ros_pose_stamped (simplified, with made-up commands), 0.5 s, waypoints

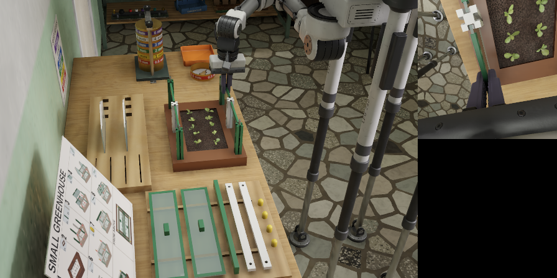R 528 -78 132, 1 0 -100, 100 -2 1, 5. Base. Camera 830 1316 1013, -14 -78 -61, -99 17 1
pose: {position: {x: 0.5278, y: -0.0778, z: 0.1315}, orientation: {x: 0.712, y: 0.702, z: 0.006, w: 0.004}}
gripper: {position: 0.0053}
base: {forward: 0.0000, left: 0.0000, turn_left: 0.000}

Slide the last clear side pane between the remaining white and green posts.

pose: {position: {x: 0.5278, y: -0.0774, z: 0.1289}, orientation: {x: 0.712, y: 0.702, z: 0.006, w: 0.004}}
gripper: {position: 0.0223}
base: {forward: 0.0003, left: 0.0000, turn_left: 0.000}
